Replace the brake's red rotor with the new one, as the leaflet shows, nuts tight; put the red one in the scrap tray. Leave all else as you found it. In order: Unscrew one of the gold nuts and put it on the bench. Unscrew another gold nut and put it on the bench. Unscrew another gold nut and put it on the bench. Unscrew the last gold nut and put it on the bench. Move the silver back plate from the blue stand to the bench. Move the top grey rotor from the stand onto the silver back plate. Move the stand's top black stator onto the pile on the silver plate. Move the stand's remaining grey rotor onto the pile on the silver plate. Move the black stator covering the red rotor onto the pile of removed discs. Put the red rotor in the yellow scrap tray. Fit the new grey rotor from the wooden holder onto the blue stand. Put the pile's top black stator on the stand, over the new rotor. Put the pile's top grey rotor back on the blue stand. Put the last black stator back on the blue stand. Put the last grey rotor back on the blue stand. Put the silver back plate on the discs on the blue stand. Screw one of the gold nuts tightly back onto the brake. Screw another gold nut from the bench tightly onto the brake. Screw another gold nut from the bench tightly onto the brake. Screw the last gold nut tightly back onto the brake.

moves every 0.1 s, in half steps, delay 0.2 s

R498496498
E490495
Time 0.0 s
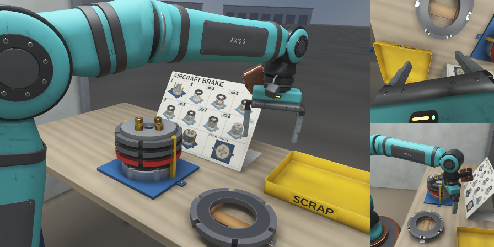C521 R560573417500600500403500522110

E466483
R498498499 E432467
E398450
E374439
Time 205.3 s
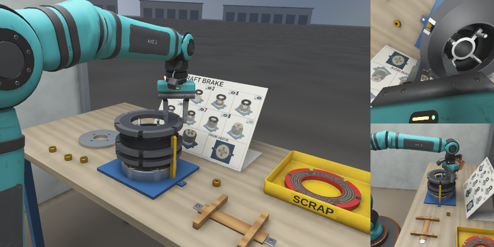C521 R498581460501600500401501487048

R496524497
R496512499
hold
hold
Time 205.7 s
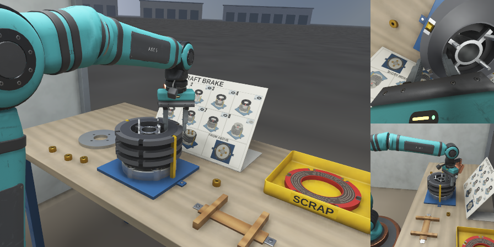C521 R498588460501600500401501487048

R498494498
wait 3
R498498498500500500510
hold
hold
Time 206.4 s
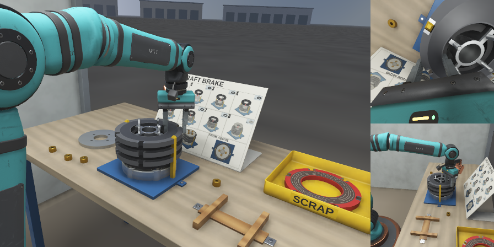C521 R498589461500600500401500487048

hold
R498494500
R498484500
R498466498
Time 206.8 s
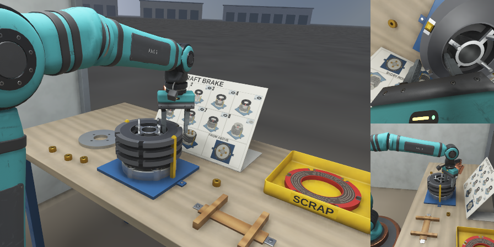C521 R498589460500600500401500487058

R498450498
R498440500
R496438501
R480448515
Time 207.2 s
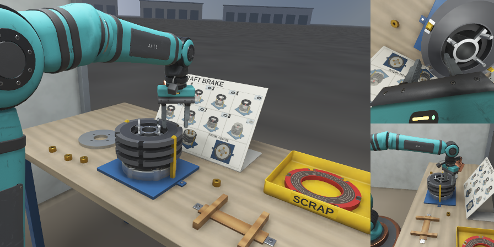C521 R498583460500600500401500487058

R455462536
R429478561500500500519
R413490577
R404498584
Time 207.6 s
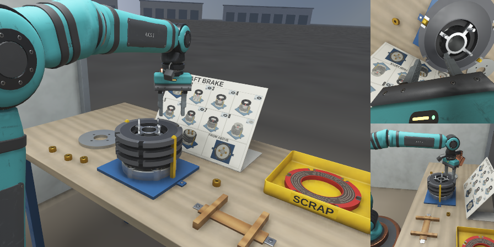C521 R494575464500600500401500487061

R402504586
R400510586
R402514586
R402520586
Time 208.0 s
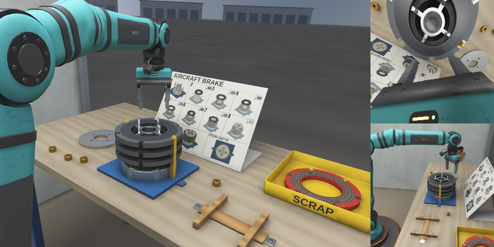C521 R478575479500600499401500487077

R404526586
R404536584
R407544580
R411556577
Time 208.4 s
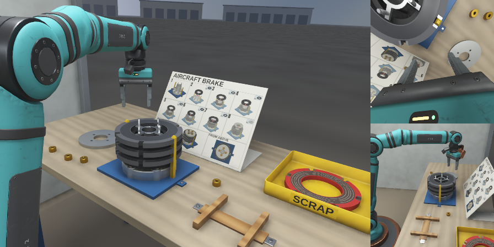C521 R461579494501600499401500487077

R418568572
R427582565
R436596556
R450606542
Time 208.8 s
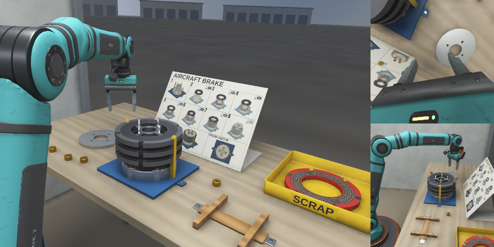C521 R446589508501600499401500487077

R466612530
R480600517
R489578507
R496546501
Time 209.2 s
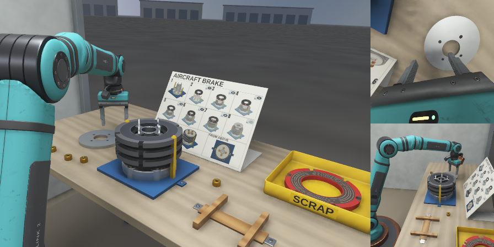C521 R437608516500600499401500487077

R500522498
hold
hold
hold
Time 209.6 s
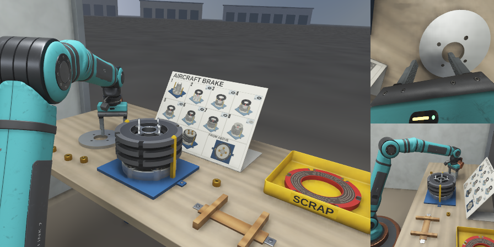C521 R436617516500600499401500487077

R500506498
R500514498
R500522498
R502522498
R502514498
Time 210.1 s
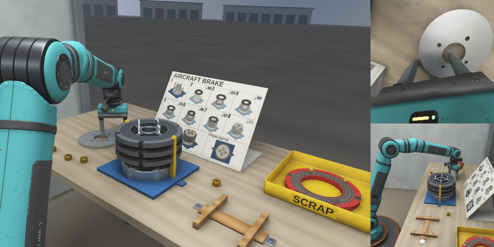C521 R436619516500600500401500487077

hold
hold
R500498498502498500460
R500498498502498500460
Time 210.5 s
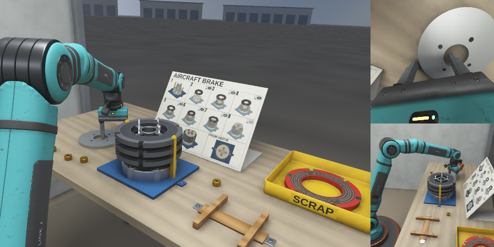C521 R436621516500600499401500487077

R500498498500500500460
R500496498500500500490
R500496498500500500490
R500486498500500500490
R500474498
R500446498
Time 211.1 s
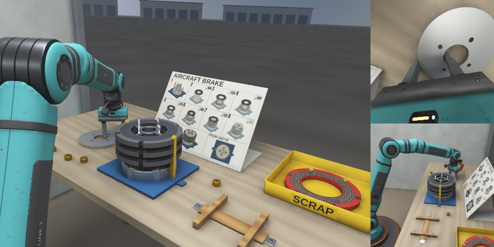C521 R436621516500600500401500486061

R503420496
R505388495
R507372491
R512362486
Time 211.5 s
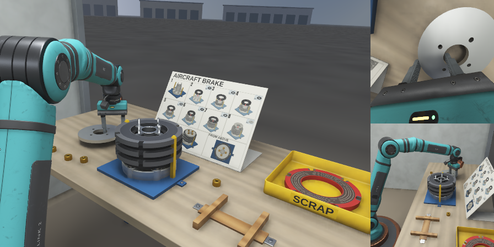C521 R436613516501600500401501486061

R519364478
R531372466
R543382455
R559400438
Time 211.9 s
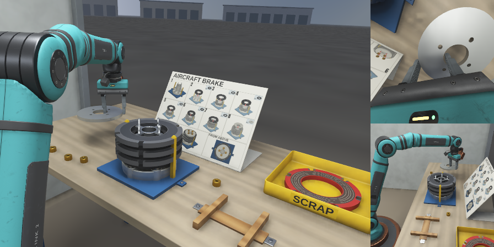C521 R439591514501600500401501486061

R571424425
R583454413
R588476407
R592490404
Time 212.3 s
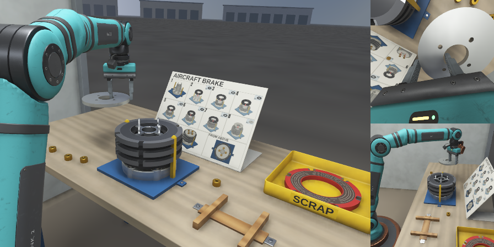C521 R449575503501600500401501486061

R592494404
R593496402
R591496402
R591494402
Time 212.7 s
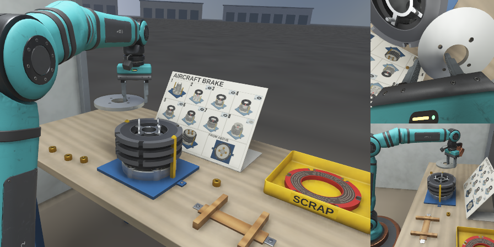C521 R465574487501600500401501486061

R590494404
R588496407
R583500415
R562510434
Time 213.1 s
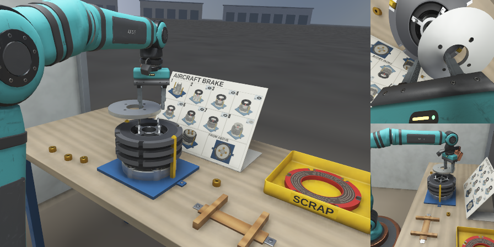C521 R481574471501600500401501486061

R538516457
R517514480
hold
hold
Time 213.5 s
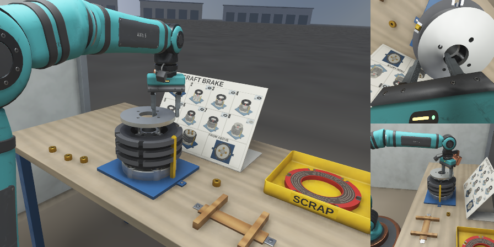C521 R491576460501600500401501486061

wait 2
R498494498499500504500
hold
R498496498
R496498497
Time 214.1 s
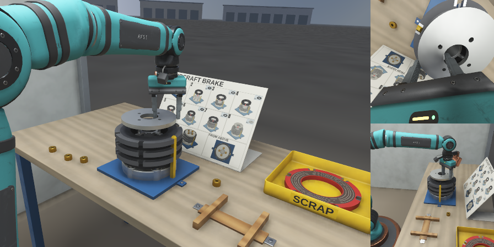C521 R492577460501600500401501486061

R496502497
R496506497
R498508500
R498506500
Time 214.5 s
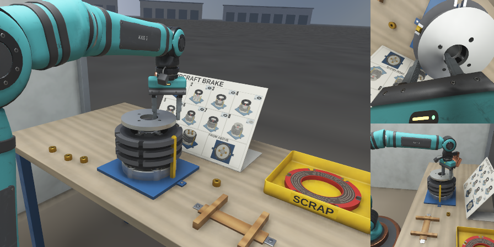C521 R491578460500600500401500486061

hold
hold
hold
hold
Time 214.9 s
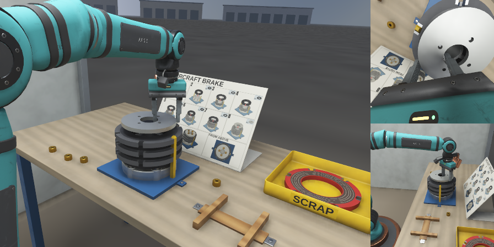C521 R491580460500600500401500486061

hold
R496494497
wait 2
R496506497
R498518498
R498524498
R498522498
hold
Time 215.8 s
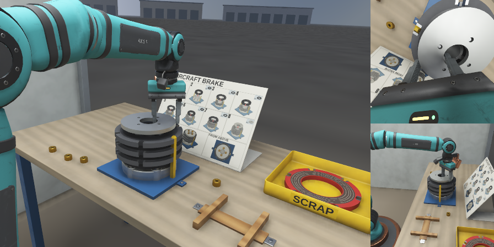C521 R491581460500600500401500486061

R496502497
R498496498
hold
hold
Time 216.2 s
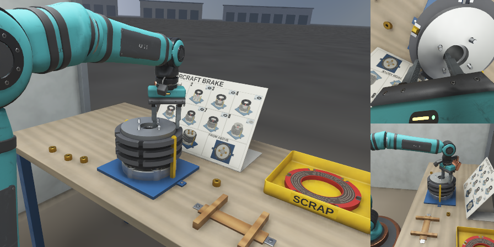C521 R491585460500600500401500486061

R498500498500500500510
R498500498500500500509
hold
hold
R498492500
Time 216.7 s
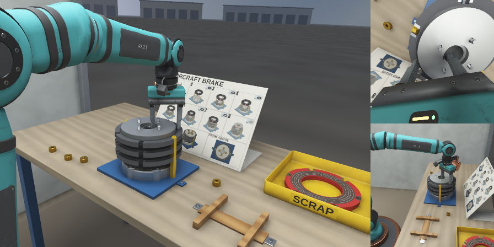C521 R491585460500600500401500487070

R498482500
R498466498
R498450498
R507444493502490500500
R522448487500470500500
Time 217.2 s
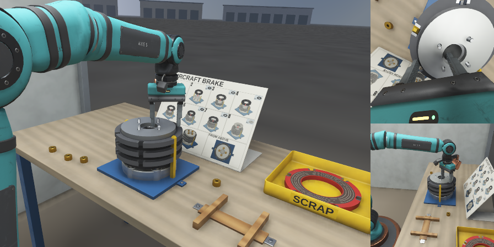C521 R491582460500600500401500487070

R544464474500442500466
R564480464500414500500
R579494457500396500500
R585506452500386500500
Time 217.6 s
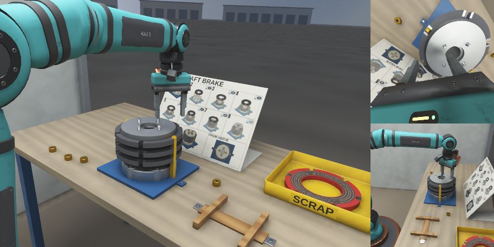C521 R496574457500600500406500466057

R587516452500384500500
R588530451500382500500
R589544449499382498500
R583564452499388498500
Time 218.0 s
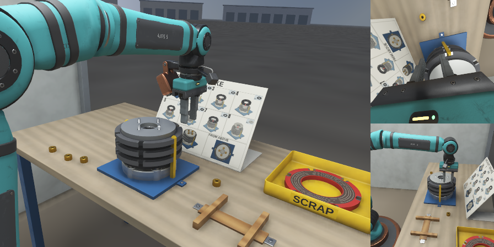C521 R510576449499600500448500415036

R577582457499396498500
R562600465500414500500
R549614472500430498500
R534620480500452498500
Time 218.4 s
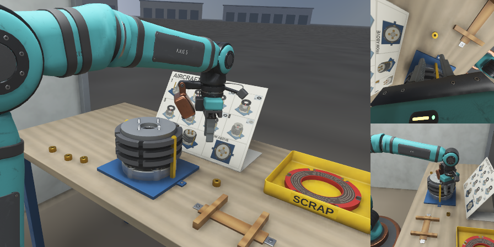C521 R525587441499600500511500401036

R521620485501468498500
R510598491500484500500
R504572495500492500500
R499540497
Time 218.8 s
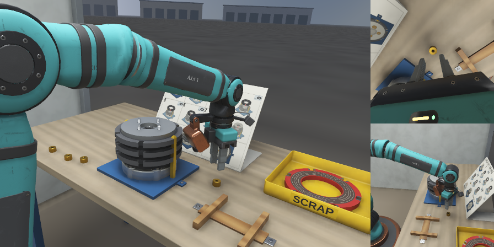C521 R531608438500600501539501408036

hold
R496502498
R498498499
hold
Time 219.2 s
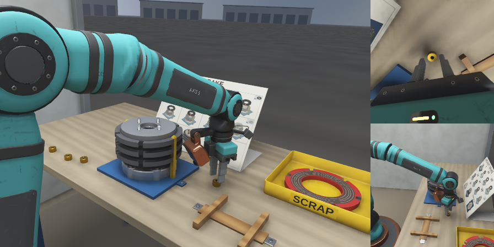C521 R532616438499600500541501409036

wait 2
R498506499
R498516499
R498526499
R498526499
R498518499
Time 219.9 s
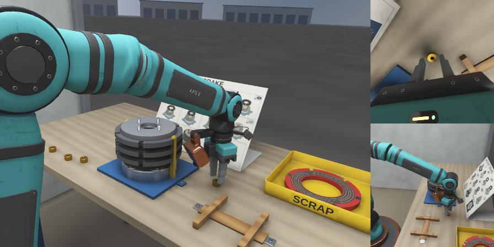C521 R532617438500600500541501409036

hold
hold
hold
R499498497500500500464
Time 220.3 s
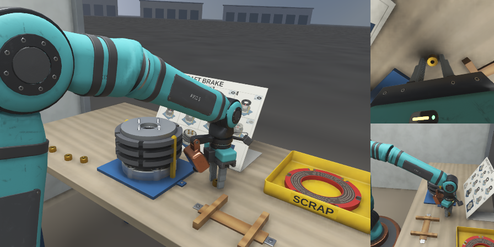C521 R532621438500600500541501409036

hold
hold
hold
R498492499
